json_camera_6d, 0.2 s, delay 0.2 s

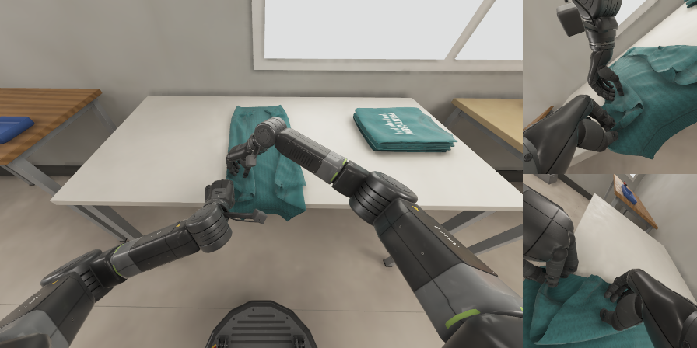R -77 -2 655, 0 67 75, -94 -26 23, 20, tips 15 29 125, 21 64 126, 4 64 125, -13 65 122, -27 67 109. L -100 82 580, -2 37 93, 8 93 -37, 0, tips 15 -37 125, 21 -52 126, 5 -53 126, -12 -47 122, -28 -49 109. Base. Head 0 42. Camera 1309, 0 -67 -75
{"right": {"position": [-0.077, -0.002, 0.655], "rotation": [-0.349, 0.698, -0.625, -0.937, -0.263, 0.230], "gripper": 0.020, "thumb": [0.015, 0.029, 0.125], "index": [0.021, 0.064, 0.126], "middle": [0.004, 0.064, 0.125], "ring": [-0.013, 0.065, 0.122], "little": [-0.027, 0.067, 0.109]}, "left": {"position": [-0.100, 0.082, 0.580], "rotation": [0.997, -0.062, 0.050, 0.076, 0.925, -0.371], "gripper": 0.000, "thumb": [0.015, -0.037, 0.125], "index": [0.021, -0.052, 0.126], "middle": [0.005, -0.053, 0.126], "ring": [-0.012, -0.047, 0.122], "little": [-0.028, -0.049, 0.109]}, "base": [0.000, 0.000, 0.000], "head": [-0.002, 0.734]}

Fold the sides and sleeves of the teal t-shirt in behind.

{"right": {"position": [-0.077, -0.001, 0.656], "rotation": [-0.349, 0.698, -0.625, -0.937, -0.262, 0.231], "gripper": 0.020, "thumb": [0.014, 0.030, 0.125], "index": [0.021, 0.064, 0.126], "middle": [0.004, 0.065, 0.125], "ring": [-0.013, 0.065, 0.122], "little": [-0.028, 0.067, 0.109]}, "left": {"position": [-0.101, 0.088, 0.576], "rotation": [0.999, -0.027, 0.019, 0.031, 0.970, -0.243], "gripper": 0.000, "thumb": [0.020, -0.073, 0.106], "index": [0.019, -0.030, 0.116], "middle": [0.005, -0.041, 0.120], "ring": [-0.012, -0.047, 0.121], "little": [-0.028, -0.049, 0.109]}, "base": [0.000, 0.000, 0.000], "head": [-0.001, 0.733]}
